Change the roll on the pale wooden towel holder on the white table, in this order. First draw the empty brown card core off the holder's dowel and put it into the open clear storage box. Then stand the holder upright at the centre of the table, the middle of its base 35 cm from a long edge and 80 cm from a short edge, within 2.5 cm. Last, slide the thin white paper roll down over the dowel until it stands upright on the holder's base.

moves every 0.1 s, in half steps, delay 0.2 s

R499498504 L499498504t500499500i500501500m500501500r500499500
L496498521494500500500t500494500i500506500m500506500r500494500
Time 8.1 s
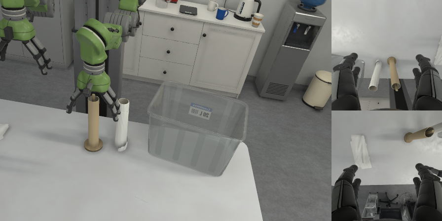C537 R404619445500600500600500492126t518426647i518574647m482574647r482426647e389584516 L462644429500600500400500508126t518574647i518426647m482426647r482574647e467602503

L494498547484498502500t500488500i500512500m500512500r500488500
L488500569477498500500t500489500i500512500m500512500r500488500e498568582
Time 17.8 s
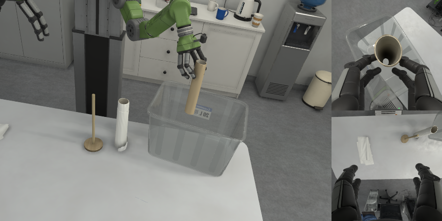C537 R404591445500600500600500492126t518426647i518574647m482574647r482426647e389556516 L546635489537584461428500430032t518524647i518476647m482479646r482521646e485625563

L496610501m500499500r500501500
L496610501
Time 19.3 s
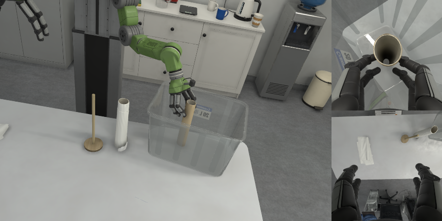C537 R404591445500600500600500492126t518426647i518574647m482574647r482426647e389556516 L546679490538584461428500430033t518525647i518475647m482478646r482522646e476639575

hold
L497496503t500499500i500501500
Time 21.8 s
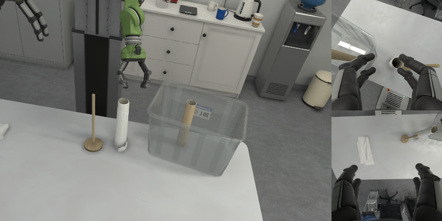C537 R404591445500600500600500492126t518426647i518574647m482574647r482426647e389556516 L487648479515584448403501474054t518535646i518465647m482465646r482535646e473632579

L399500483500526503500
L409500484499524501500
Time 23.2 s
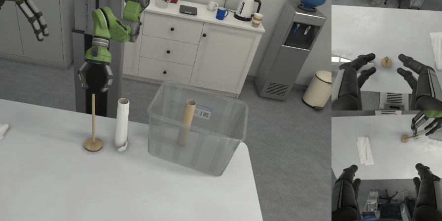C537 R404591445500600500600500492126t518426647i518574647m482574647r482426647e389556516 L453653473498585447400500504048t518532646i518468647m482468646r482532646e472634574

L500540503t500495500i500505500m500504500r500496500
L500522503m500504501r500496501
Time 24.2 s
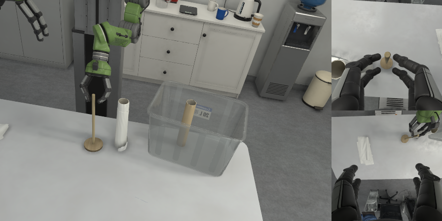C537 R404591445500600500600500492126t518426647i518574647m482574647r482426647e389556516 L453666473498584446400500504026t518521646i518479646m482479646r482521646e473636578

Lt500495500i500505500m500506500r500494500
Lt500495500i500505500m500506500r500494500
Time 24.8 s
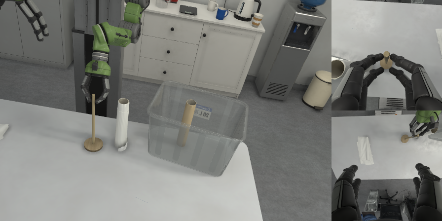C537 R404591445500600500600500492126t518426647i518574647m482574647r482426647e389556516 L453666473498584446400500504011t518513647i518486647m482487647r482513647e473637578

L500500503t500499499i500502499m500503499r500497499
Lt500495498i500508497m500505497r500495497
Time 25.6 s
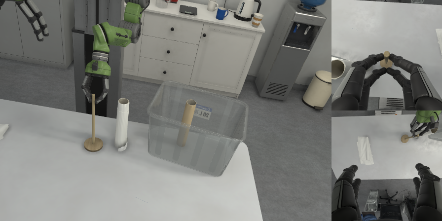C537 R404591445500600500600500492126t518426647i518574647m482574647r482426647e389556516 L453666473498584446400500504007t518511647i518488647m482494646r482506646e473637578

L490480487
L484480479500502500500
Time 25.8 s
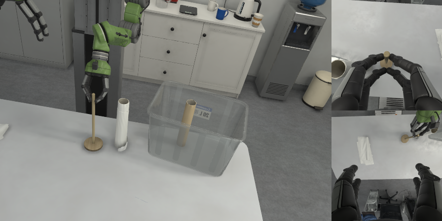C537 R404591445500600500600500492126t518426647i518574647m482574647r482426647e389556516 L453665473498584446400500504007t518511647i518488647m482494646r482506646e473636578

L477484472500502500500
L471490464500504500500
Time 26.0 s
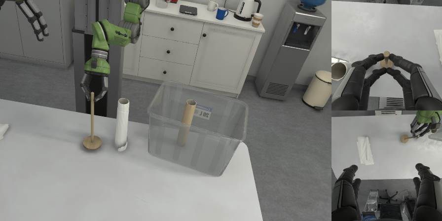C537 R404591445500600500600500492126t518426647i518574647m482574647r482426647e389556516 L452663472498584446400500505007t518511647i518488647m482494646r482506646e472636576

L465496455500506500500
L460498447500506500500
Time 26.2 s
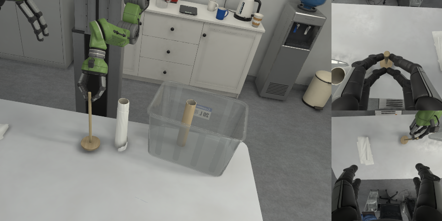C537 R404591445500600500600500492126t518426647i518574647m482574647r482426647e389556516 L450661468497584446400500506007t518511647i518488647m482494646r482506646e471635572

L457498441500506500500
L454496438499506501500
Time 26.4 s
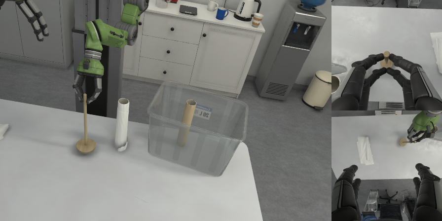C537 R404591445500600500600500492126t518426647i518574647m482574647r482426647e389556516 L446661464496584447400500508007t518511647i518488647m482494646r482506646e469635566

L452498440499508501500
L458496445
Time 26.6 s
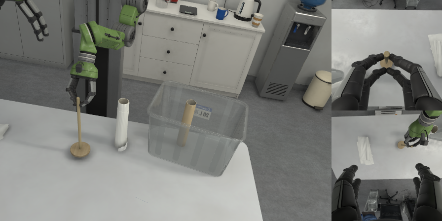C537 R404591445500600500600500492126t518426647i518574647m482574647r482426647e389556516 L442661457495585447400501510007t518511647i518488647m482494646r482506646e467634560

L464498454499506501500
L470500462499506501500
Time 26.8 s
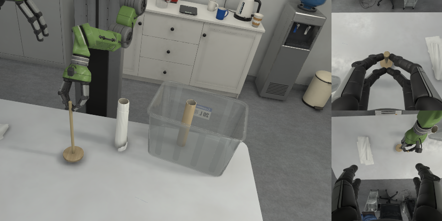C537 R404592445500600500600500492126t518426647i518574647m482574647r482426647e389556516 L437661450494585447401500512007t518511647i518488647m482494646r482506646e464632553

L477504469
L481510476
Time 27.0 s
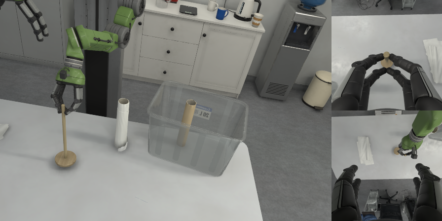C537 R403592445500600500600500492126t518426647i518574647m482574647r482426647e389556516 L433661445493585447401500514007t518511647i518488647m482494646r482506646e462630548

L487518485499502501500
L493520493
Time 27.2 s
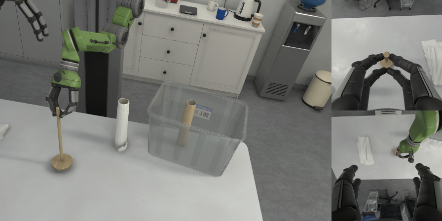C537 R403591445500600500600500492126t518426647i518574647m482574647r482426647e389556516 L430661441492585447401500516007t518511647i518488647m482494646r482506646e461629544

L499518501
L500508503
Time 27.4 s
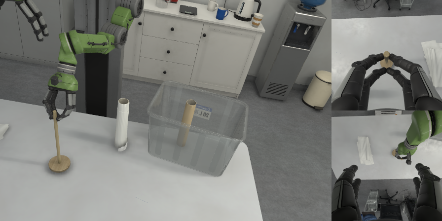C537 R403591445500600500600500492126t518426647i518574647m482574647r482426647e389556516 L428664439491585447401500516007t518511647i518488647m482494646r482506646e460629543

L500502503
hold
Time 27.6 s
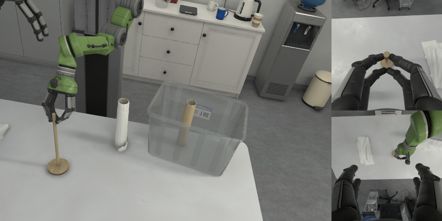C537 R403592445500600500600500492126t518426647i518574647m482574647r482426647e389556516 L428666438491584447401500516007t518511647i518488647m482494646r482506646e460629543

hold
R470498499500506500500 Lt500496498i500506497m500504498r500497498
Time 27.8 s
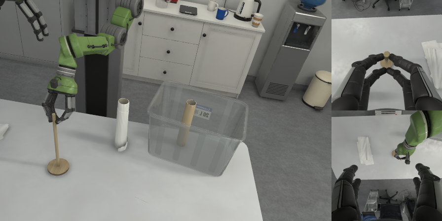C537 R403591445500600500600500492126t518426647i518574647m482574647r482426647e389556516 L428666438491584447401500516007t519511647i518488647m482494646r482506646e460629543

R439498497500512500500 L501500501501500499500t500499499i500502499m500501499r500499499
R411500497500518500500 L500498503t500501500i500499500m500499500r500501500
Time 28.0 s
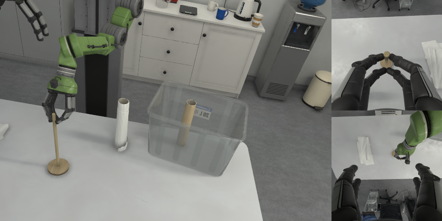C537 R403591445500600500600500492126t518426647i518574647m482574647r482426647e389556516 L428666438491584447401499516007t519511647i518488647m482494646r482506646e460629543

R395500496500520500500 L499494504t500501500i500498500m500498500r500501500
R392498496500520500500 L497478503t500502500i500498500m500498500r500502500
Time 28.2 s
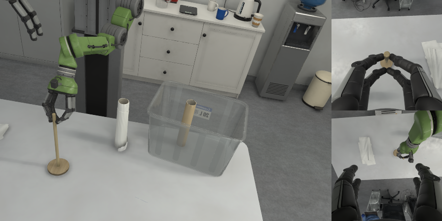C537 R398591444500600500599500488126t518426647i518574647m482574647r482426647e386556516 L428666438491584447401500517007t519511646i518488647m482494646r482507646e460629543

R402498497500520500500 L500458503t500502500i500498500m500497500r500503500
R424498498500516500500 L507442507t500505500i500495500m500493500r500508500
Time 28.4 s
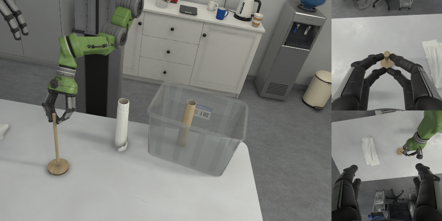C537 R387592443500600500598500481126t518426647i518574647m482574647r482426647e381556516 L428666439491585448401500516010t519512647i518486647m482492646r482508646e460629543

R445498499499512501500 L519436515t500510500i500490500m500487501r500513501
R472498503 L537440528500496500500t500514500i500486500m500483501r500517501
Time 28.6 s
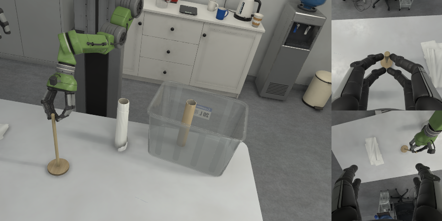C537 R376592442500600500596500474126t518426647i518574647m482574647r482426647e375556515 L428662438491584447401500517012t519514647i518486647m482491646r482509646e460628542

R493498504 L556452543500490500500t500517500i500483500m500481501r500519501
L570468554500484500500t500517500i500482500m500480500r500519500
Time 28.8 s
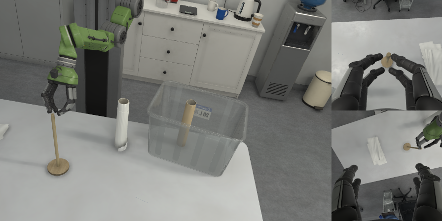C537 R369591442501600500595500469126t518426647i518574647m482574647r482426647e372556515 L429655440491584447401500517020t519518647i518482647m482486646r482515646e460627542

L577480561500480500500t500512500m500485500r500515500
L580492564501480499500
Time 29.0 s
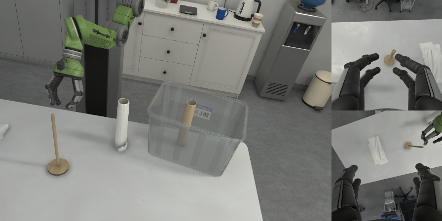C537 R368592442500600500595500469126t518426647i518574647m482574647r482426647e371556515 L435650444493584447401500513040t519529647i518472647m482474647r482526647e462627545

L580498564501482499500
L580504564501480499500
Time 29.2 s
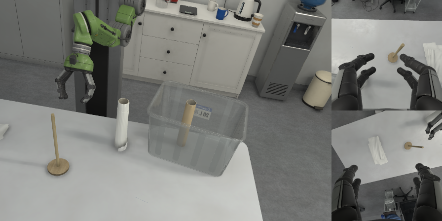C537 R368591442500600500595500469126t518426647i518574647m482574647r482426647e372556515 L443648450496584446400499507060t519538647i518462647m482463647r482536647e465629551

L580508564501480499500
L580512564501482499500
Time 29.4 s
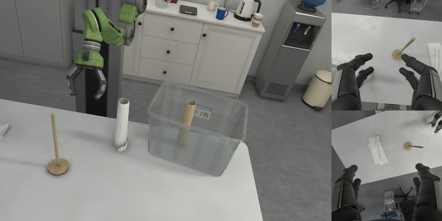C537 R368591442500600500595500469126t518426647i518574647m482574647r482426647e372556514 L449647455499584446400500502064t519540647i518460647m482460647r482540647e468630557

L579518563501484499500
L573524557501484499500
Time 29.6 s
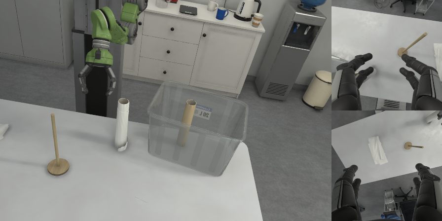C537 R368591442500600500595500469126t518426647i518574647m482574647r482426647e372556514 L460648463503584446400500493065t519540647i518460647m482460647r482540647e470632564

L564526551501486499500
L551522542501488499500
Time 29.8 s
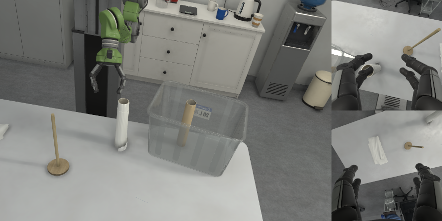C537 R368591442500600500595500469126t518426647i518574647m482574647r482426647e372556514 L468650470506584446401500488065t519540647i518459647m482460647r482540647e472633571

L537518531500492500500
L520510517
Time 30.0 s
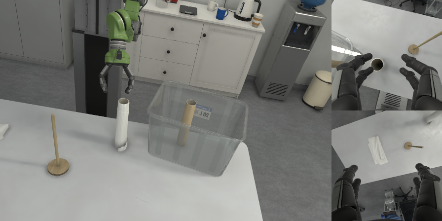C537 R368591442500600500595500469126t518426647i518574647m482574647r482426647e372556514 L475652475509584447402500483065t519540647i518459647m482460647r482540647e473634577

L506502506501498499500
hold
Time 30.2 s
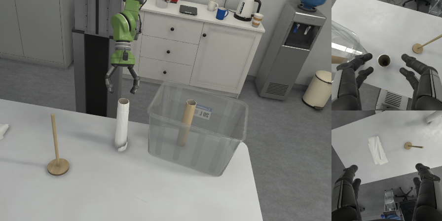C537 R368591442500600500595500469126t518426647i518574647m482574647r482426647e372556514 L480654478510584447402499480065t519540647i518459647m482460647r482540647e473634581

hold
L500500503
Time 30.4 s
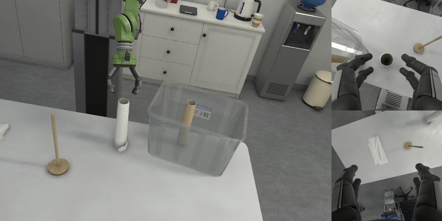C537 R368591442500600500595500469126t518426647i518574647m482574647r482426647e372556514 L480655479511585448402500479065t519540647i518459647m482460647r482540647e473634582

hold
R499498507
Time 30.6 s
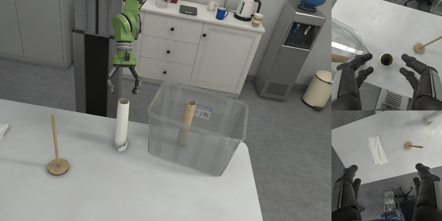C537 R368591442500600500595500469126t518426647i518574647m482574647r482426647e372556514 L480655479511585448402500479065t519540647i518459647m482460647r482540647e473634582

R500496508 L500498503
hold
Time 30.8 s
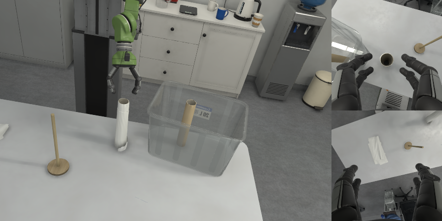C537 R368591442500600500595500469126t518426647i518574647m482574647r482426647e372556514 L480655479511585448402500479065t519540647i518459647m482460647r482540647e473634582

hold
hold
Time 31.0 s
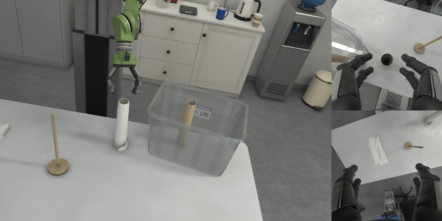C537 R368591443500600500595500469126t518426647i518574647m482574647r482426647e372556515 L480655479511585448402500479065t519540647i518459647m482460647r482540647e473634582

L500520503t500498500i500503500m500503500r500497500
L499542504497500500500t500496499i500506499m500506499r500494499
L499562504t500498499i500503499m500503499r500497499
